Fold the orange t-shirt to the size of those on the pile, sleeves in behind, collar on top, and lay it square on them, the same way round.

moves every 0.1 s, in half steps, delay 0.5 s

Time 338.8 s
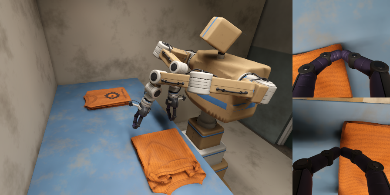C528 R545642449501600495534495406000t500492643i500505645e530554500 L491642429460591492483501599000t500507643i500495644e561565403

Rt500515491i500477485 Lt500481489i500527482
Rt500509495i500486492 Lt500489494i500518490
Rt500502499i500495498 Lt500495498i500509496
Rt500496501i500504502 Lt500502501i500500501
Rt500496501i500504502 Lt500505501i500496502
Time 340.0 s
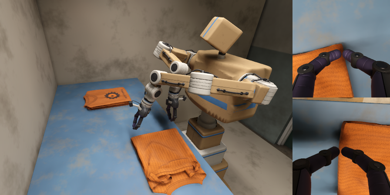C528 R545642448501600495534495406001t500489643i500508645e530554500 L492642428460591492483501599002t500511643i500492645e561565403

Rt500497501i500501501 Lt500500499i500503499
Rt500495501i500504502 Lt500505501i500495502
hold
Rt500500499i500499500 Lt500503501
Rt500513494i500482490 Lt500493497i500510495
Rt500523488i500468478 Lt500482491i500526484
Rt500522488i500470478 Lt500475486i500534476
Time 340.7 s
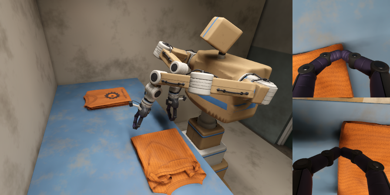C528 R545642448501600495534495406000t500491643i500505644e530554500 L492642428460591492483501599000t500508642i500495644e561565403

Rt500514492i500478486 Lt500482491i500525484
Rt500507497i500487493 Lt500490495i500517491
Rt500500499i500496498 Lt500496498i500508496
Rt500495502i500504502 Lt500503501i500499501
Lt500505502i500496502
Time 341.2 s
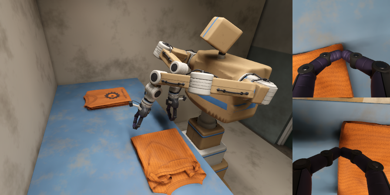C528 R545642448501600495534495406000t500494642i500504643e530554500 L492642428460591492483501599000t500506642i500496643e561565403

hold
Rt500507497i500489495 Lt500500499i500501500
Rt500511495i500485492 L503500501t500495498i500507497
R502504499497500499500t500500499i500497497 L503504501499500498500t500502500i500499499
R501510497t500484502i500517502 L505508501496498498500t500516503i500483503
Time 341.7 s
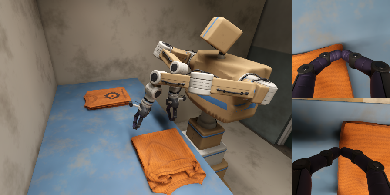C528 R545642448501600495534495406000t500491643i500506645e530554500 L492642428460591492483501599000t500508643i500494644e561565403

R501514497496500498500t500476503i500527504 L507512500496498498500t500522503i500476503
R502516496493500497500 L507514500496498498500
R503516493493500497500t500491501i500514501 L507516500496498498500t500508500
R503518493493500497500i500504500 L508518502495498496500t500501500i500497500
R503518493493500497500t500501501 L509518499495498496500
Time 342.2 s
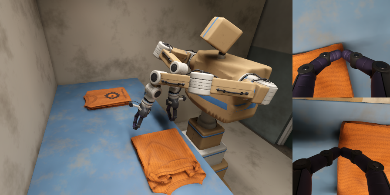C528 R545643448502600494534494406002t500488643i500507643e530555500 L492643428461592491482502598006t500513644i500490645e561565404

R501518495492500498500i500499500 L510516501495498496500
R502516496493500500500t500502500 L509516499493498497500i500501500
R502516496495500499500i500499500 L507514500495496499500
R501512495495500499500i500499500 L507512500496498498500t500499501
R501510497i500499500 L505510501i500501500
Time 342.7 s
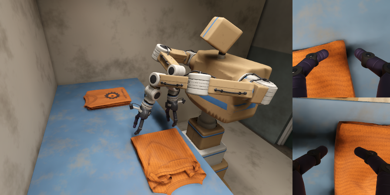C528 R545648446505599489534488407043t500469646i500530647e527559502 L494648428464592487481506598041t500529646i500471647e560568408

R502504499497500499500i500499500 L503506501499500498500t500499500
Rt500501501i500499500 L503500501
hold
Rt500501500i500499500
R501502502 L503500501
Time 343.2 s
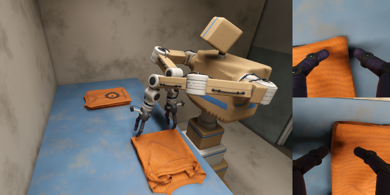C528 R545651445506599484534483407041t500471646i500528647e525563503 L495651428467593483479510597040t500528646i500472647e560570411

R501506502 L503506501
R503510501 L502510499
R503512501 L502510499
R503512501 L502510499
R503512501500498500500 L503512501
R503510501 L503512501
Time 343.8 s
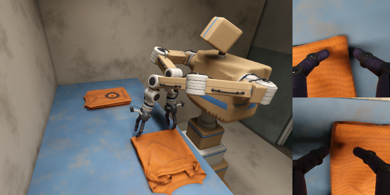C528 R545652445506598484534482408038t500473646i500527647e525563504 L495652428467593483479510597039t500528646i500472647e560571411

R503510501 L503512501
R503512501 L503510501
R501512502 L503510501
R501512502 L502512499
R503512501 L502512499
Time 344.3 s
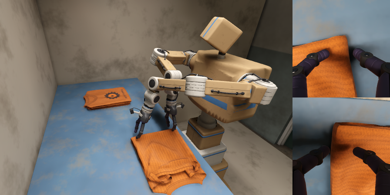C528 R545655445506598484534483408038t500473646i500527647e525565503 L495654428467593483479510597039t500528646i500472647e560572411

R503512501 L503512498
R503510501 L504510500
R503510501 L502512499
R503512501 L502510499
R503512501 L502510499
